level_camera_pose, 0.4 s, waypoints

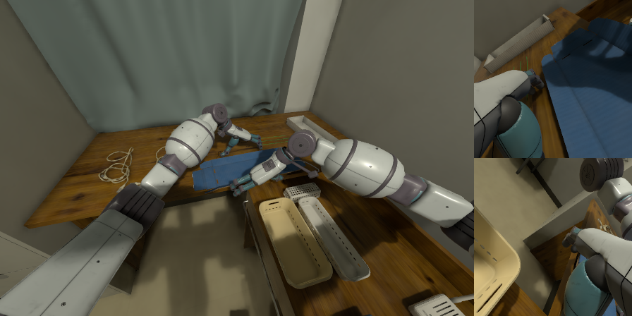R 85 508 423, -10 95 29, -93 1 -36, 119, tips 21 -44 130, 30 159 130, 6 160 131. L 24 509 643, 1 100 0, -95 1 -32, 119, tips 21 44 130, 30 -160 131, 6 -160 132. Base. Head -9 40. Camera 611, 0 64 77, 100 0 0
R521627356490595529407501464119t500500500i500500500m500500500 L506627411501600500405501468119t500500500i500500500m500500500 B500500500 E500500

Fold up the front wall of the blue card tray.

R520626360490596528407501464119i500500501 L507629407501600500405501468119
